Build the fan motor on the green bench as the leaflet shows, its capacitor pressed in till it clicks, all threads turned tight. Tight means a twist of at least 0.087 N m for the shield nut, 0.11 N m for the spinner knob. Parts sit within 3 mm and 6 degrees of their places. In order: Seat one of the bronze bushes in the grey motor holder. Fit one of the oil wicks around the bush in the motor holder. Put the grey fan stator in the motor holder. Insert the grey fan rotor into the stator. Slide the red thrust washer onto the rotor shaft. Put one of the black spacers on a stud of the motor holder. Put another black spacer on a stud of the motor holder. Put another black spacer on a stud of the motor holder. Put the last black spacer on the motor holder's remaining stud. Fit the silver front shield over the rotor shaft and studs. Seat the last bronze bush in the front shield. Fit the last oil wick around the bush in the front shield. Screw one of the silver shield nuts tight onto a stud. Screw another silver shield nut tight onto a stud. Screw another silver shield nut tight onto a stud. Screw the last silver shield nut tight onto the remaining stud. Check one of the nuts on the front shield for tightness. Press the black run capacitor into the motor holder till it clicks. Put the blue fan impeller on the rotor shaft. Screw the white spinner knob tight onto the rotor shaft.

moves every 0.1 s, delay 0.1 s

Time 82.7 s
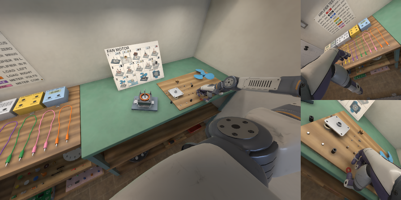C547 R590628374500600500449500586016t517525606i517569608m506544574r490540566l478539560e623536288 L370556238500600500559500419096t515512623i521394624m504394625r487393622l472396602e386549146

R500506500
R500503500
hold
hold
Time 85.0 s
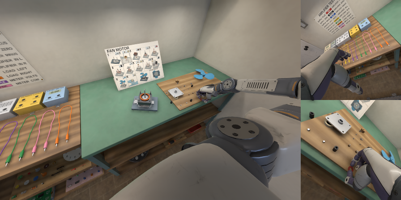C547 R590631374500600500449500586006t518532607i518561608m506544568r490540560l479539555e623537289 L370556238500600500559500419096t515512623i521394624m504394625r487393622l472396602e386549146

R500497500
R500492500
R499487501i501495497m500501499r500501499l500501499
R497479500500501500500
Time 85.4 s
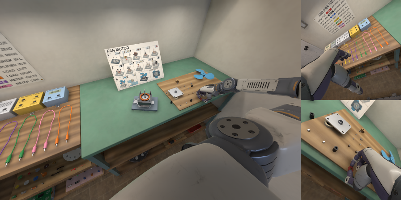C547 R590630373500600500449500586005t518532606i518561609m506544565r490541558l479540553e623536288 L370556238500600500559500419096t515512623i521394624m504394625r487393622l472396602e386549146

R493472499
R483461498500502500500
R471455498500503501500
R456457497500505500500
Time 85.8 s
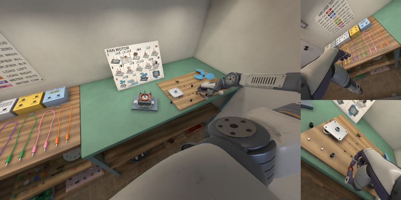C547 R588620373500600500450500587006t518532606i519561608m506545564r490541558l478541552e622531286 L370556238500600500559500419096t515512623i521394624m504394625r487393622l472396602e385549146

R446463496500506500500
R438472495499506500500
R436477495499506501500
R434481494499506501500e489493522
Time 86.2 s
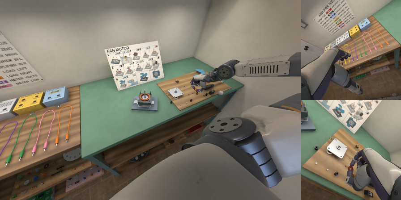C547 R569605372501600500456500590006t518532606i519561608m506545564r490541558l478541552e615515289 L370556238500600500559500419096t515512623i521394624m504394625r487393622l472396602e386549146

R434483494500507501500e497513525
R433484494501507501500
R435487495500507501500
R447490496500506500500
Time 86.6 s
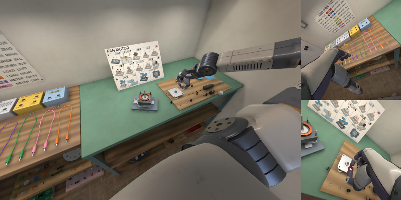C547 R544598370500600500463500593006t518532606i519561608m506545564r490541558l478541552e612517299 L370556238500600500559500419096t515512623i521394624m504394625r487393622l472396602e385549147

R459493497500505500500
R467494497500503500500
R468495496500502500500
R472496497500503500500e485596535
